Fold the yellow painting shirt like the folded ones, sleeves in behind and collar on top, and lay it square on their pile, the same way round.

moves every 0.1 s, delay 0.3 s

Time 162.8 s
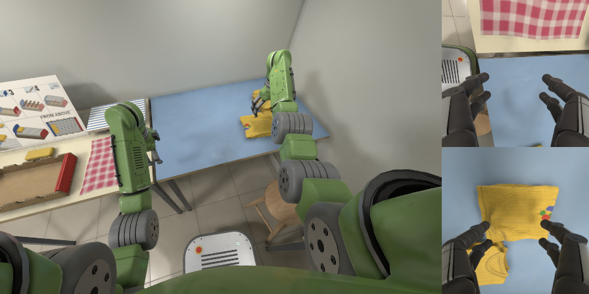C556 R555645403500600500403500475085t518450647i518551647m482550647r482449646e551591326 L430643341495598520476480595090t518553646i518447647m482447647r482553647e445616261 E492556

R495515494
R496515496
R496516496
R496515496
R497515496
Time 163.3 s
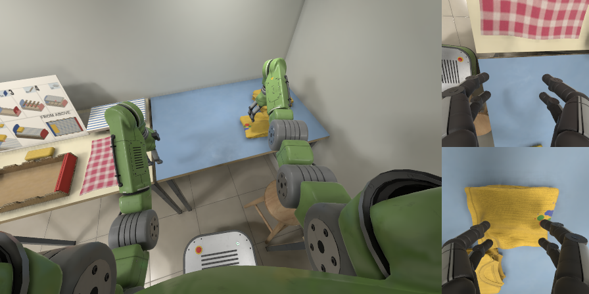C556 R553653401500600500403500475085t518450647i518551647m482550647r482450646e550597324 L430643341495598520476480595090t518553646i518447647m482447647r482553647e445616261 E492556

R498515497
R498515497
R498515497t500499500i500501500m500501500r500499500
R499511498
R499508498
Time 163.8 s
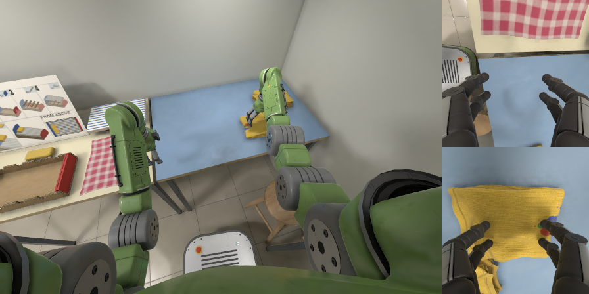C556 R551662400500600500403500475085t518450647i518551647m482550647r482450646e549601323 L430643341495598520476480595090t518553646i518447647m482447647r482553647e445616261 E492556

hold
R500502498t500499500i500501499m500501499r500499500
hold
Rm500502499
Rm500502500
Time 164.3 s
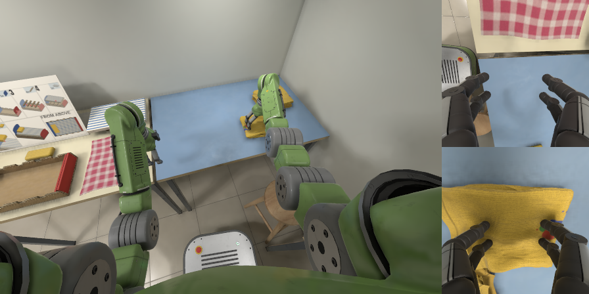C556 R551666400500600500403500475086t518449647i518551647m482551647r482449646e549602323 L430643341495598520476480595090t518553646i518447647m482447647r482553647e445616261 E492556

Ri500501500
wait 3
Rt500499500i500501501
hold
Rm500501501r500499501
hold
Ri500501500
Rt500499500r500499500
hold
hold
R499501497500501500500
R498501495500502500500m500500499r500499499
R497501494500503500500
R496501493500504500500
R495501491499506500500
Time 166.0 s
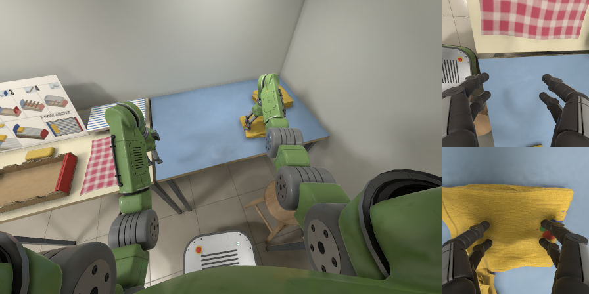C556 R550666400500600501403500476087t518448647i518552647m482552647r482448647e549603322 L430643341495598520476480595090t518553646i518447647m482447647r482553647e445616261 E492556

R494501490499507501500i500501499m500502500
R494501489500508500500
R493501489500509500500
R492501489500509500500r500501500
R492501489499510500500
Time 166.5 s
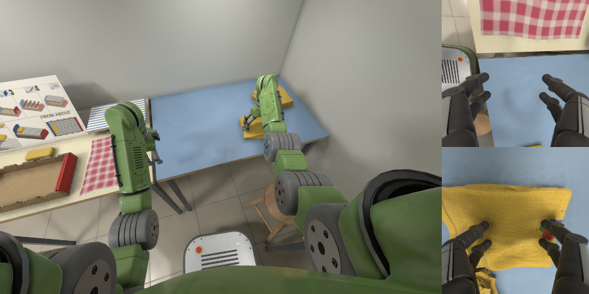C556 R548666397500600500401500485088t518448647i518551646m482551646r482447646e548607319 L430643341495598520476480595090t518553646i518447647m482447647r482553647e445616261 E492556

R492501488499510501500m500502500
R492501489500510501500t500499499i500502500m500503500r500499500
R492501489500511500500t500499500i500503501
R491501489499512500500m500503500r500499501
R491501490499512500500m500503500
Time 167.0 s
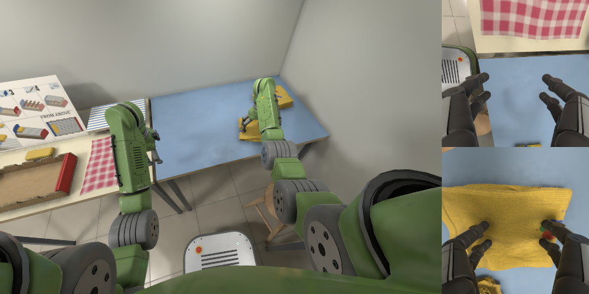C556 R544666392500600500400500502088t518448647i518552646m482552646r482448646e546612314 L430643341495598520476480595090t518553646i518447647m482447647r482553647e445616261 E492556

R491501490500512500500
R491501491500512500500i500501500r500499500
R491501490499512501500
R491501490499513501500
R491501490500513500500
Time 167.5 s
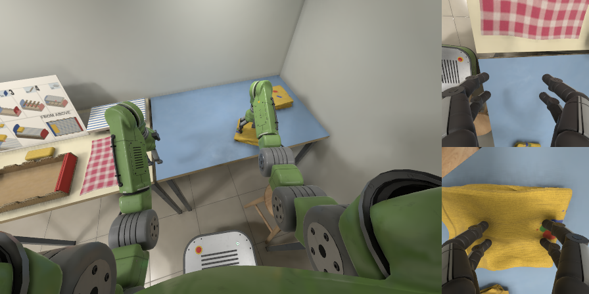C556 R540666388500600501403500523091t518447646i518554647m482553647r482447647e544615311 L430643341495598520476480595090t518553646i518447647m482447647r482553647e445616261 E492556

R491501491500513500500
R491501490500513500500
R490501490500513500500i500500499
R490501490500513501500
R491501490499513501500t501500500m500501500
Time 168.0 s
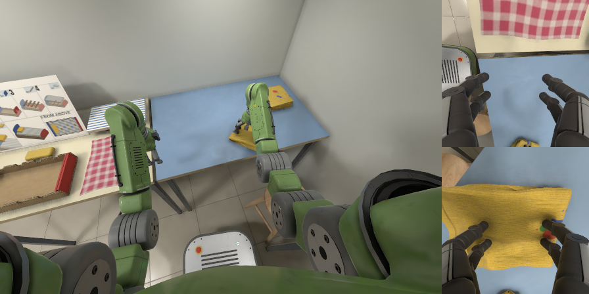C556 R536666384500600500410500544091t518447646i518554647m482554647r482447647e542618307 L430643341495598520476480595090t518553646i518447647m482447647r482553647e445616261 E492556

R491501491499512500500i500501500
R491501490500512500500
R491501490500512500500
R490501490500513501500m500500501r500499499
R490501490500513501500
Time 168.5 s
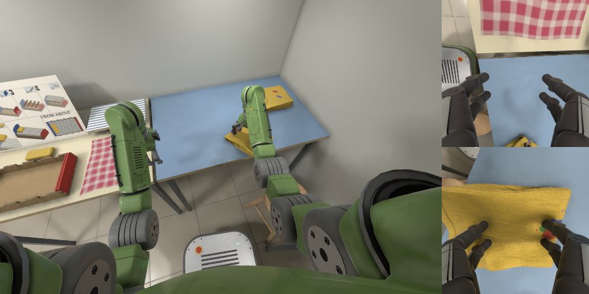C556 R531666379500600500422500563090t519447646i518553646m482554647r482447647e540621304 L430643341495598520476480595090t518553646i518447647m482447647r482553647e445616261 E492556

R490501490500513500500t499499500m500501500r500498499
R490501490499514500500t499498500i500502501m500502500r500497500
R490501490499513500500r500497500
R490501490500513501500i500502500
R490501490500512501500i500502500m500501499
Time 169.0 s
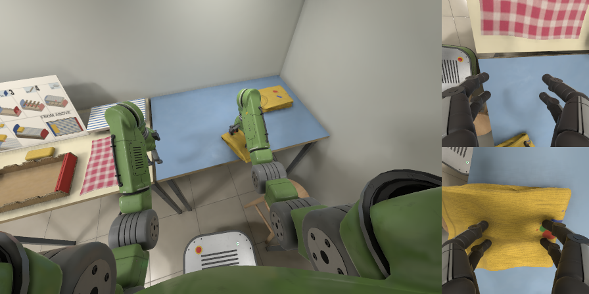C556 R526666375500600501438500579091t519447646i518553646m482554647r482447646e539623301 L430643341495598520476480595090t518553646i518447647m482447647r482553647e445616261 E492556

R491501489500511500500
R491501489500511500500t500498500
R492501489500510500500r500498501
R493501489499508500500
R494501488499506500500
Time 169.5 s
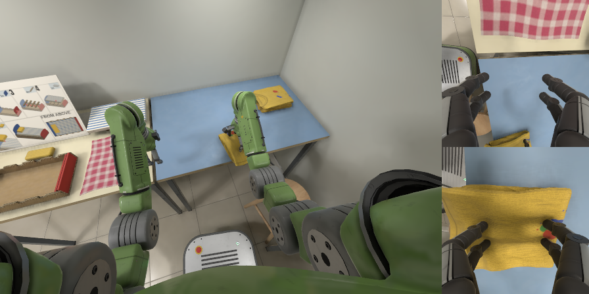C556 R521666371500600501456500590093t518446646i518555647m482555646r482445646e537625298 L430643341495598520476480595090t518553646i518447647m482447647r482553647e445616261 E492556

R494501487500506501500t501499500
R496501488500505500500r500499500
R497501488500504500500
R497501489500503500500t500500501
R498501491500503500500m500499501
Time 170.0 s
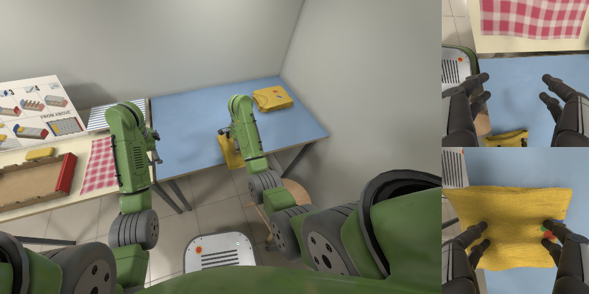C556 R518666365500600501469499595094t518445647i518555647m482555646r482445647e536627294 L430643341495598520476480595090t518553646i518447647m482447647r482553647e445616261 E492556

R499501493i500500499r500500499
R499501495t500503500i500496500m500493501r500504500
Rt500508500i500488501m500486501r500511501
R500501497t500512500i500482501m500481500r500517501
Rt500508499i500488500m500487499r500512500
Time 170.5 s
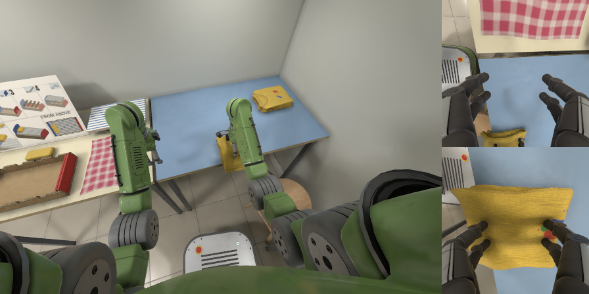C556 R517666362500600501473500596093t519446647i518555646m482555647r482446647e536628291 L430643341495598520476480595090t518553646i518447647m482447647r482553647e445616261 E492556

Rt500505499i500495499m500494499r500506499
Rt500503499
Rt500503500
Rt500504500i500498500m500498500r500503500
Rr500502500
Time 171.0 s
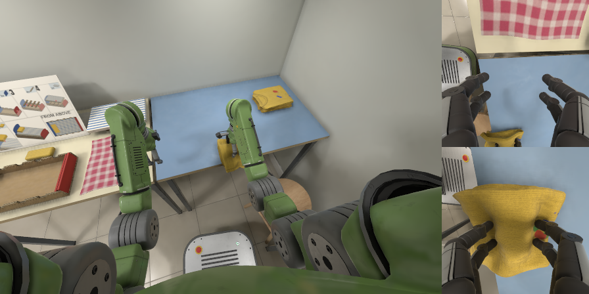C556 R517666361500600500473500596069t519456646i518541647m482539646r482458647e536628291 L430643341495598520476480595090t518553646i518447647m482447647r482553647e445616262 E492556

hold
Ri500499500
hold
Rm500499500
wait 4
Rr500501500
hold
Rt500501500i500501500m500501500r500500501
R501499499t500495501i500506501m500506501r500495501
Rt500488500i500512500m500513500r500489500
Rt500486500i500514500m500516500r500487500
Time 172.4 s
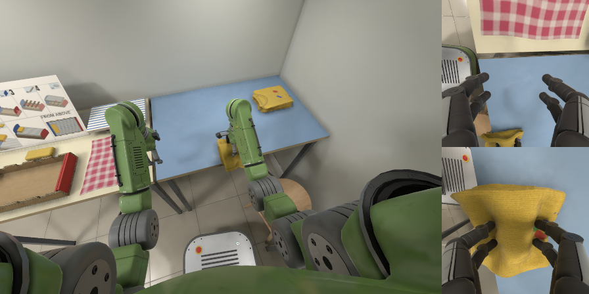C556 R517666361500600500473500596066t519459646i518541646m482539646r482458647e536628291 L430643341495598520476480595090t518553646i518447647m482447647r482553647e445616262 E492556

Rt500489499i500512499m500514499r500488499
R500500499t500492499i500509499m500510499r500491499
Ri500506499m500506499
Rm500504500
hold
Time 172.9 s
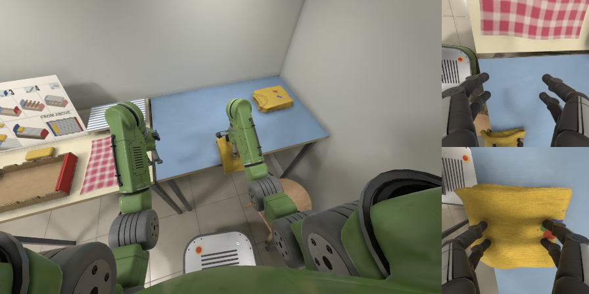C556 R517666361500600500473500596097t519443646i518556646m482557646r482443647e536628291 L430643341495598520476480595090t518553646i518447647m482447647r482553647e445616261 E492556

Rt500500501m500501500
Ri500502500m500499500r500501500
Rt500502501i500500501m500500501
Rt500508500i500491501m500492501r500509501
Rt500514501i500481501m500482502r500518502
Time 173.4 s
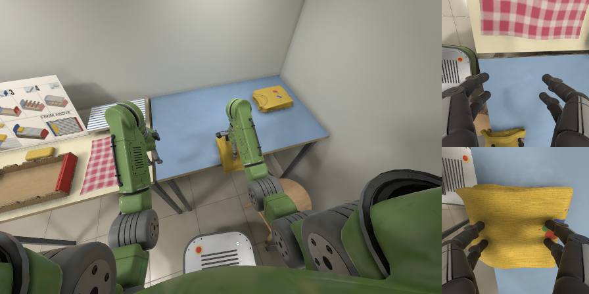C556 R517666361500600500473500596102t519441646i518558646m482560646r482441646e536628291 L430643341495598520476480595090t518553646i518447647m482447647r482553647e445616261 E492556

Rt500520500i500472499m500472500r500528500
hold
Rt500509499i500489499m500489499r500511499
Rt500505499m500497499r500503499
Rt500508499i500495499m500495498r500506498
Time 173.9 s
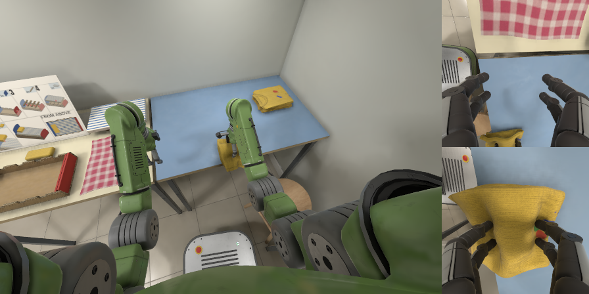C556 R517666361500600500473500596057t519460647i518534646m482536647r482465647e536628291 L430643341495598520476480595090t518553646i518447647m482447647r482553647e445616261 E492556

Rt500508499
Rt500506500m500497500r500504500
hold
Ri500498500
Rt500502500r500501500
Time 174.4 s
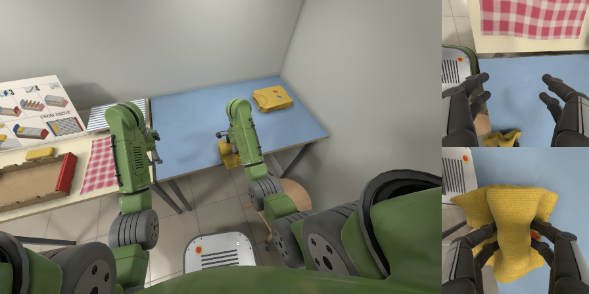C556 R517666361500600500473500596044t519469646i518529646m482531646r482470645e536628291 L430643341495598520476480595090t518553646i518447647m482447647r482553647e445616261 E492556

Ri500499501
Rm500500499r500500501
Rm500500499
Ri500499500m500500501
Rm500500501
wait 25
Rt500501500
Rt500496501i500504500m500504500r500495500
Rt500484501i500517501m500516501r500483501
Rt500475500i500526500m500524500r500474500
Rt500477499i500525499m500523499r500476499
Rt500483498i500520498m500518498r500481498
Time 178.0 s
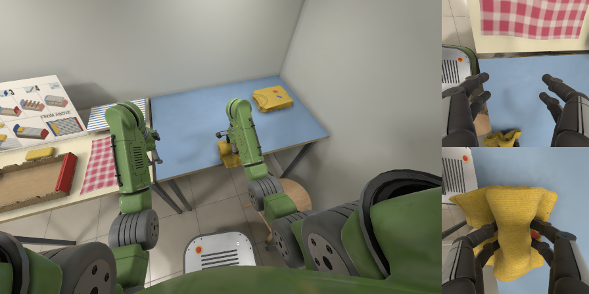C556 R517666361500600500473500596055t519464647i518535647m482537647r482465647e536628291 L430643341495598520476480595090t518553646i518447647m482447647r482553647e445616261 E492556

Rt500489498i500513498m500512498r500488498
Ri500509498r500492498
Rt500499500r500497499
Rt500504501i500503500m500501500r500503501
Rt500505501i500501500m500499500r500505501
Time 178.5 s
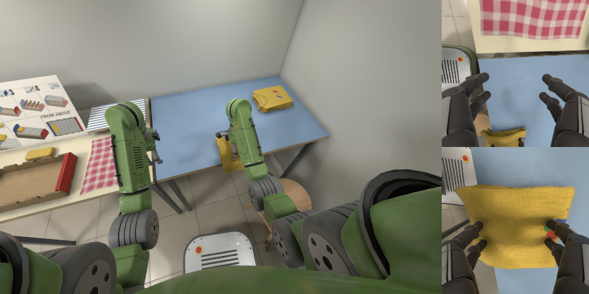C556 R517666361500600500473500596110t519436645i518562646m482563646r482437646e536628291 L430643341495598520476480595090t518553646i518447647m482447647r482553647e445616261 E492556

Rt500507501i500492502m500492502r500509502
Rt500514502i500478503m500478503r500520502
Rt500521501i500467501m500468502r500530501
Rt500514500i500476500m500477500r500521500
R501499499i500490499m500490499r500509499
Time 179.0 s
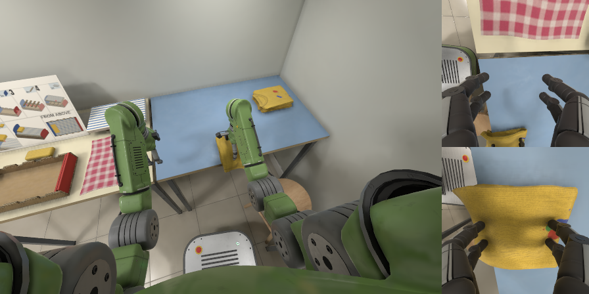C556 R517666361500600500473500596095t519445647i518556647m482556647r482446647e536628291 L430643341495598520476480595090t518553646i518447647m482447647r482553647e445616261 E492556

R501498499t500505498i500497498m500497498r500503498
R501496499i500499499m500500499r500501499
R500493499t500507499i500496499m500496499r500504499
R500490498501500501500i500497500m500497500r500503500
R500488498502500501500i500498500m500498500r500502500
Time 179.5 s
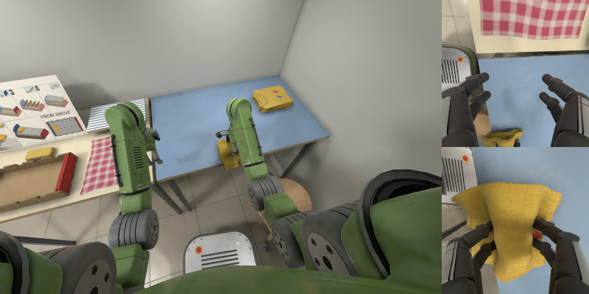C556 R517665361500600500473500596057t519462646i518535646m482535646r482465646e536628291 L430643341495598520476480595090t518553646i518447647m482447647r482553647e445616261 E492556

R501488497503500501500t500503500m500499500
R501488496503500501500i500499500
R502487494505500501500
R503487492507500502500
R503487489510500502500t500495500i500505500m500504500r500496500
